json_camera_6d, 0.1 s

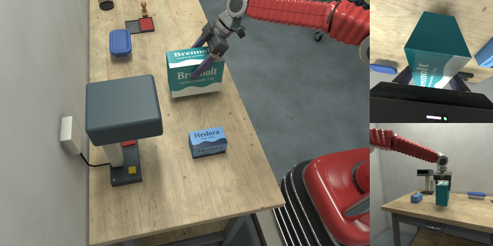R 24 -212 989, -56 56 60, 20 80 -56, 89. Camera 837, 0 -58 -82
{"arm": {"position": [0.024, -0.212, 0.989], "rotation": [0.802, 0.196, 0.564, 0.199, 0.803, -0.562], "gripper": 0.089}}

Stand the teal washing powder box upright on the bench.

{"arm": {"position": [0.019, -0.189, 0.987], "rotation": [0.802, 0.194, 0.564, 0.204, 0.800, -0.564], "gripper": 0.081}}
